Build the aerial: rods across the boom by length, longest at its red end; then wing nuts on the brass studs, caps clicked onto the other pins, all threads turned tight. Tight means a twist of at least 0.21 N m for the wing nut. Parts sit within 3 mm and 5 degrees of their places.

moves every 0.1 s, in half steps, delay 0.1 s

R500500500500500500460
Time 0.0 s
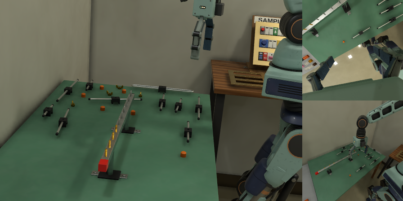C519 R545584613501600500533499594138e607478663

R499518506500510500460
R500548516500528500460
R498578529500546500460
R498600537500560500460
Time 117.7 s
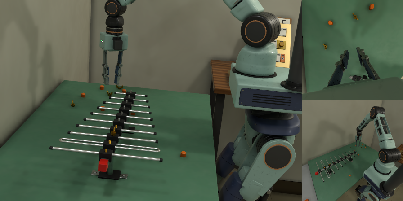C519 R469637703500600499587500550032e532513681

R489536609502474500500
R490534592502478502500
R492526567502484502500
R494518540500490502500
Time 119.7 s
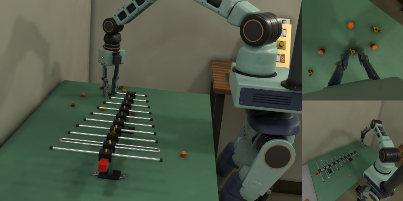C519 R465659728500600500578500563022e527536694

hold
hold
hold
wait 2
R503470485500494500500
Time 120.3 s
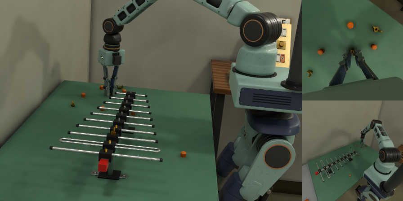C519 R465659728500600500578500563014e527536694

R505442466500486500500
R508426435500474500500
R510428406500464498500
R513436391500458498500e525422458
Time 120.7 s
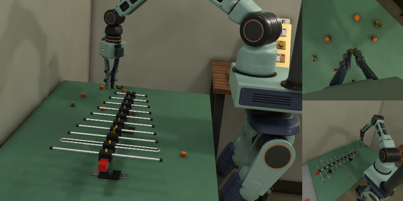C519 R467645715499600501565500576014e531520687

R514446384500454498500
R515452382498452498500
R515456380498454498500
R514460378500454498500
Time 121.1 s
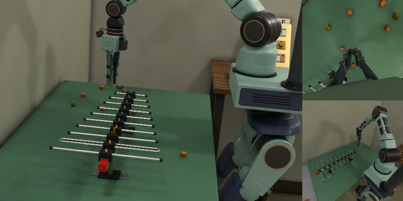C519 R470634689499600500534500594014e537506677

R514464376500452498500
R516468376500450498500
R516470376498450498500
R514474378498452498500e509480467
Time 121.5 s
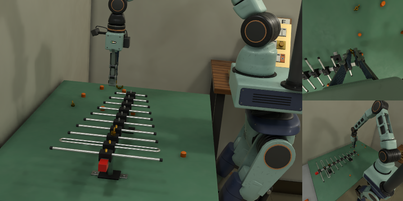C519 R473626662499600501497499600014e540497666

R514476376500452498500e505484466
R516478376500450498500
R515482374500452498500
R515484372498450500500
